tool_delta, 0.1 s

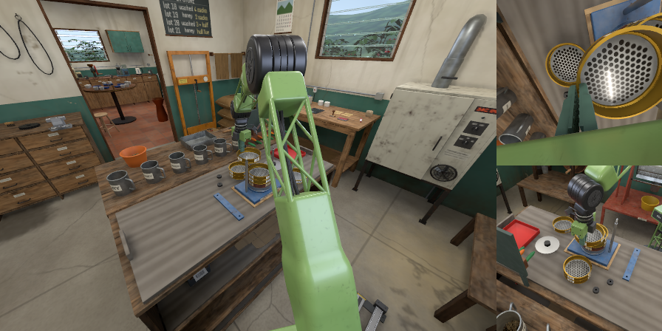R -38 488 893, 0 100 0, 65 0 -76, 4. Base. Head -10 33. Camera 681, 0 54 84, 100 0 0

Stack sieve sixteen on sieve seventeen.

R500451521500500500496
